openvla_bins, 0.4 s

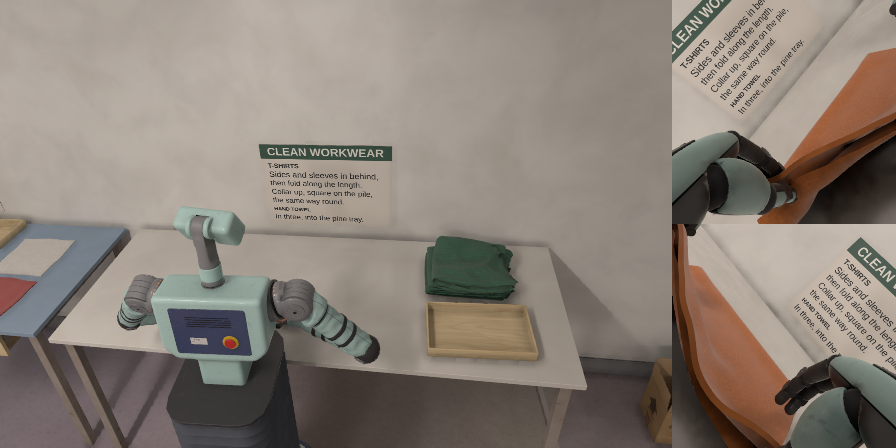R -151 354 2040, 3 60 80, -11 -80 59, 42, tips 13 12 105, 18 67 105, 4 67 105. L -382 324 2064, 14 65 75, -31 75 -59, 0, tips 13 -47 102, 15 -61 105, 3 -59 105. Base. Camera 1449, -6 -83 -55

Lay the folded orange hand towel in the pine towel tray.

127 137 109 132 118 122 133 128 128 128 128 128 128 128 128 128 128 124 127 135 137 131 0 128 128 128 128 128 128 128 128 128 128 128 128
